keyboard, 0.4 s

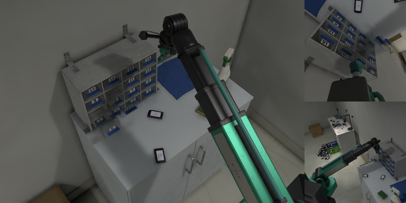R 32 781 819, -23 96 16, 8 18 -98, 40. Camera 1187, 0 79 62, 100 0 0

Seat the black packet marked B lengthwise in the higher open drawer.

> a3 f53 s30 i13 q10 j1
